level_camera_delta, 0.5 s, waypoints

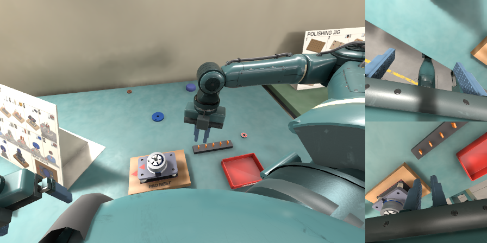R 60 405 290, -3 99 -14, 97 0 -23, 18. L -318 374 71, 0 100 -1, 87 0 50, 110. Base. Head -30 48. Camera 527, 0 74 67, 100 0 0

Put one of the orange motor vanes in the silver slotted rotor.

R617551552516453499500 L500500500 B500500500
